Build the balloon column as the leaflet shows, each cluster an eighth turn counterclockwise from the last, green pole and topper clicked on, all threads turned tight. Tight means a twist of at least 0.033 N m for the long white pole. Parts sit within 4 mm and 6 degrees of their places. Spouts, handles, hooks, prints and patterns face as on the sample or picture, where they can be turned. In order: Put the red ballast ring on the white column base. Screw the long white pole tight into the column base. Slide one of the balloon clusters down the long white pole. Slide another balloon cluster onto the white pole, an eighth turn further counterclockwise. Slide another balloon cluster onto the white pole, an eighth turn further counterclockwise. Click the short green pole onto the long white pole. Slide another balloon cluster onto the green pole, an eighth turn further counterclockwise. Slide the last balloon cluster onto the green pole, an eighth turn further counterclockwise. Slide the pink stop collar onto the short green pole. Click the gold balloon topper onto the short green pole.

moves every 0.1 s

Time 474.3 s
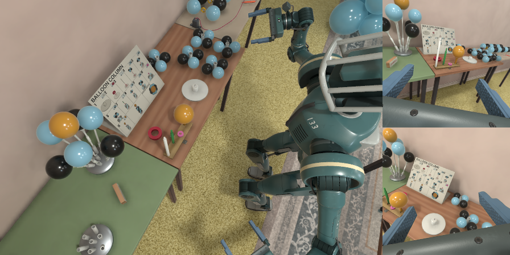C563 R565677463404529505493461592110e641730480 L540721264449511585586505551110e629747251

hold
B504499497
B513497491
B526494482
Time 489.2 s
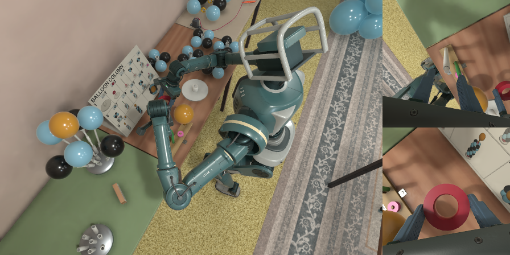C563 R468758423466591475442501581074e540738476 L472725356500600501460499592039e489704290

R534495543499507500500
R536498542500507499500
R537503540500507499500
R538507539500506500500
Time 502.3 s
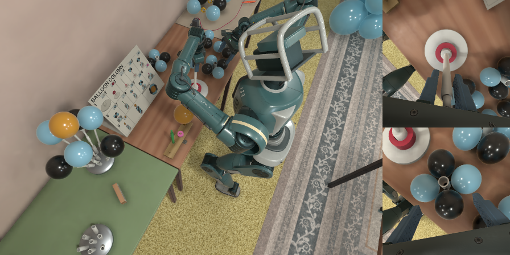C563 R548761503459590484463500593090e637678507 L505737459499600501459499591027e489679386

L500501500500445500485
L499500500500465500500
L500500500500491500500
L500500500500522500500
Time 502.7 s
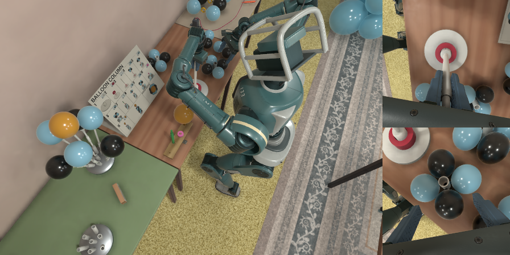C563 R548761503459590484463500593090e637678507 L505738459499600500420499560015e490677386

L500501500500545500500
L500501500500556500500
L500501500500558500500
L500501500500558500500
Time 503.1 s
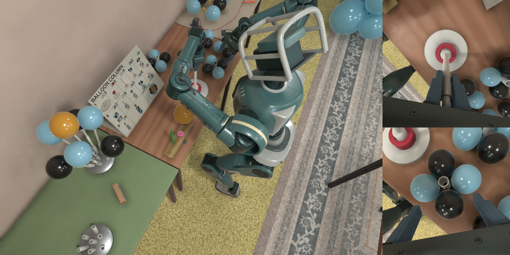C563 R548761503459590484463500593090e637678507 L505738459499600501480499598015e489680386

L501502500500558500500
L501502499500558500500
L501502499500559500500
L501503499499559500500
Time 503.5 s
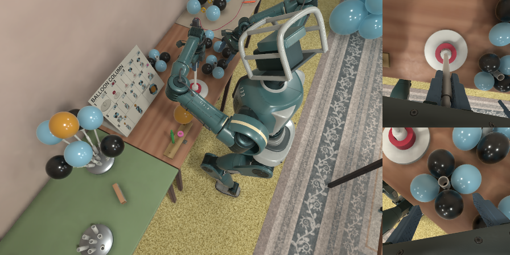C563 R548761503459590484463500593090e637678507 L505738459499600501550500587015e488683387

L500503499499558500500
L500503499500558500500
L500503498500558500500
L500504498499558500500
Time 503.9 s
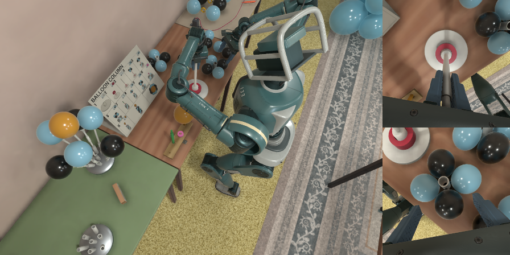C563 R548761503459590484463500593090e637678507 L505738460499600501599501510015e487686387

L500504498499558500500
L499504498499558500500
L499504498500558500500
L499504498500558500500
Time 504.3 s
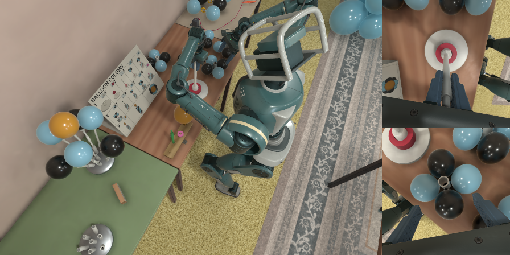C563 R548761503459590484463500593090e637678507 L506738460500600501581501442015e487688387

L499504499499559500500
L498504499499559501500
L498504499500558501500
L498504499500558500500
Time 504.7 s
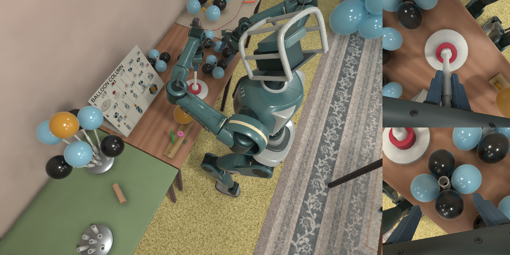C563 R548761503459590484463500593090e637678507 L506738459499600501500501400015e487690387

L498504499500558500500
L498504500500558500500
L498504500500558501500
L499504500500558501500
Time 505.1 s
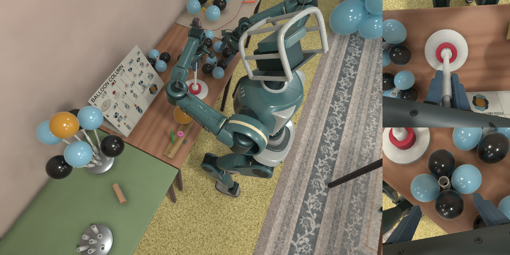C563 R548761503459590484463500593090e637678507 L506738459500600501426500433015e487691387

L499503500500554500500
L499503500500535500500
hold
hold
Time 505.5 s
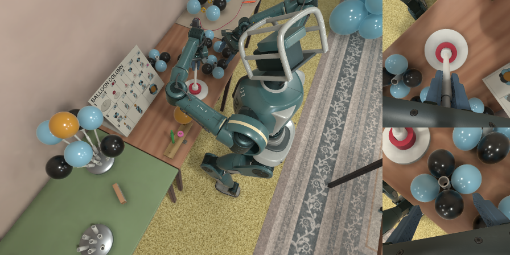C563 R548761503459590484463500593090e637678507 L505738459499600501402500479015e486692387

hold
L499501500500499500512
L499499500500495500500
L499499500500476500500
L499499500500455500500
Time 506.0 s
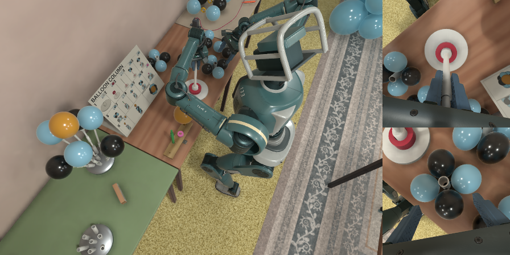C563 R548761503459590484463500593090e637678507 L505738459500600501406500466015e486692387

L499499501500444500500
L499499501500441500500
L501500500500441500500
R500500500 L501500500500442500500
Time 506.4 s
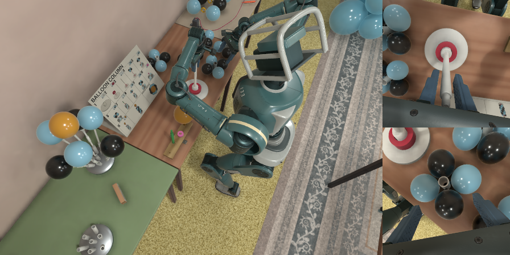C563 R548761503459590484463500593090e637678507 L505738459499600501461500408027e487690387

L500500500500442499500
L500500500500442499500
L500500500500441500500
L500500500500442500500
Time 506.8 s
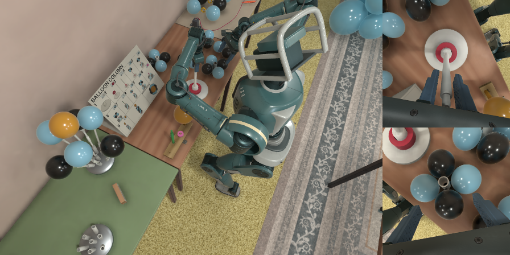C563 R548761503459590484463500593090e637678507 L505738459500600500542500409027e487689387

L500500500500442500500
L499500499500442500500
L500500500500442500500
L500500500500442500500
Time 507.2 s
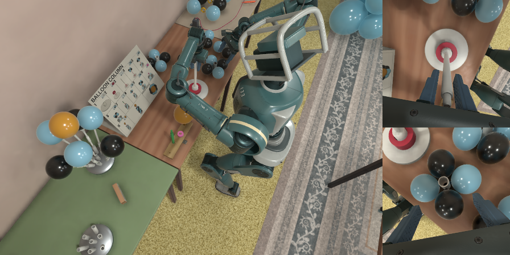C563 R548761503459590484463500593090e637678507 L505738459500600500592501460027e487687387

L500500500500441500500
L500500500500441500500
L500501500500442500500
L500501500500442500500
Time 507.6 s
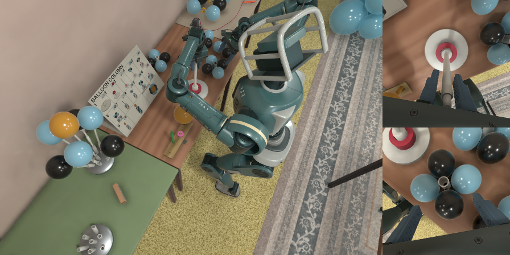C563 R548761503459590484463500593090e637678507 L505738459500600501586500551027e487685387

L500500500500442500500e502490499
L500500500500442500500
L500500500500442500500
L500500500500442500500
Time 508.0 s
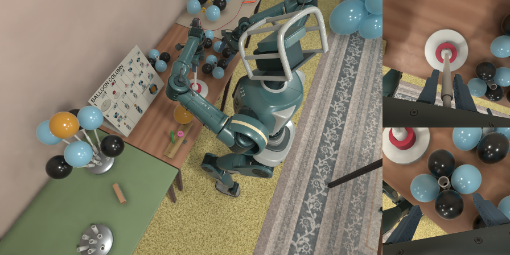C563 R548761503459590484463500593090e637678507 L505738459500600501520499598027e488682386

L500500500500442500500
L500500500500442500500
L500500500500442500500
L500500500500446500485
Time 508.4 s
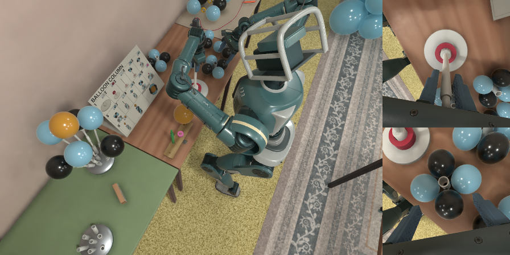C563 R548761503459590484463500593090e637678507 L505738459499600501441499581027e489679386

L500500500500465500500
L500500500500490500500
L500500500500521500500
L500501500500545500500
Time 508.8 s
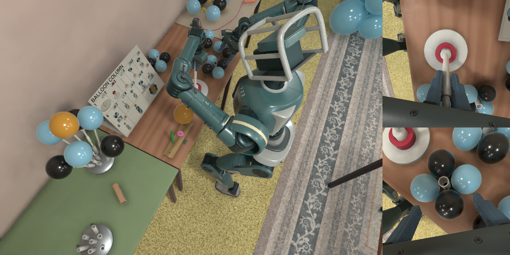C563 R548761503459590484463500593090e637678507 L505738459499600501427499568015e490678386

L500501500500557500500
L500501500500559500500
L500502500500558500500
L501502500500558500500
